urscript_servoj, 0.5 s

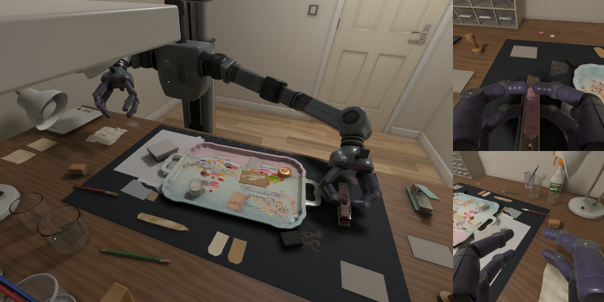R joints 90 41 -70 112 -119 67 -46, 647 66 143, 71 41 -57, 50 -87 0, 53, tips 22 -36 176, 22 36 176, -22 36 176, -22 -36 176. L joints 67 72 -50 27 -69 56 -145, 707 877 33, 79 7 -61, 9 -100 0, 6, tips 22 14 152, 22 -11 154, -22 -13 154, -22 16 156. Torso joints 325. Camera 1192 692 506, -76 -27 -59, -35 94 3
servoj([1.5705, 0.7184, -1.2169, 1.9561, -2.0742, 1.1682, -0.8084]) # right
rq_move(166) # right
set_thumb([0.022, -0.036, 0.176]) # right
set_index([0.022, 0.036, 0.176]) # right
set_middle([-0.022, 0.036, 0.176]) # right
set_ring([-0.022, -0.036, 0.176]) # right
servoj([1.1705, 1.2527, -0.8680, 0.4662, -1.2101, 0.9745, -2.5262]) # left
rq_move(245) # left
set_thumb([0.022, 0.014, 0.152]) # left
set_index([0.022, -0.011, 0.154]) # left
set_middle([-0.022, -0.013, 0.154]) # left
set_ring([-0.022, 0.016, 0.156]) # left
set_torso([0.325])

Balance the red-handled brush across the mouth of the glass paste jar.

servoj([1.5703, 0.7207, -1.2161, 1.9581, -2.0735, 1.1675, -0.8084]) # right
set_thumb([0.022, -0.036, 0.175]) # right
servoj([1.2453, 1.2521, -0.8835, 0.4587, -1.2647, 1.0104, -2.5038]) # left
rq_move(255) # left
set_thumb([0.022, 0.015, 0.153]) # left
set_index([0.022, -0.005, 0.150]) # left
set_middle([-0.022, -0.005, 0.150]) # left
set_ring([-0.022, 0.004, 0.150]) # left
